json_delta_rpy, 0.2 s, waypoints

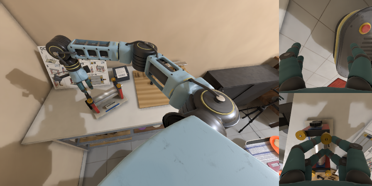R 548 -86 970, -1 0 -100, 99 -15 -1, 18, tips 18 -15 130, 19 19 130, -19 3 130, -19 -6 130. L 93 290 373, 0 0 -100, 0 -100 0, 112, tips 19 66 131, 19 -66 131, -19 -66 131, -19 66 131. Base. Head -44 52. Camera 107 -52 1355, 44 -44 -78, -70 -72 0

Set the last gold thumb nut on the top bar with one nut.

{"right": {"position": {"x": -0.1, "y": 2.8, "z": -10.4}, "rotation": {"roll": 0.0, "pitch": -0.2, "yaw": 0.1}, "grip": 0.04, "thumb": {"thumb_x": 0.0, "thumb_y": 20.2, "thumb_z": -9.1}, "index": {"index_x": 0.0, "index_y": -34.9, "index_z": -20.0}, "middle": {"middle_x": 0.0, "middle_y": -31.6, "middle_z": -24.3}, "ring": {"ring_x": 0.0, "ring_y": 31.8, "ring_z": -23.2}}, "left": {"position": {"x": -0.1, "y": -0.4, "z": 0.3}, "rotation": {"roll": 0.0, "pitch": -0.1, "yaw": 0.1}}, "base": {"forward": 0.1, "left": 0.2, "turn_left": 0.0}, "head": {"pan": 0.2, "tilt": -0.1}}
